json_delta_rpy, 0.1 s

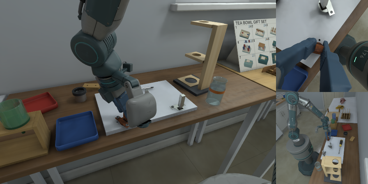R 433 43 59, 7 -32 -94, -98 -21 0, 16. Base. Camera 88 210 378, 73 -43 -53, -50 -86 1

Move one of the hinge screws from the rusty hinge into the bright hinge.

{"arm": {"grip": 0.10}}
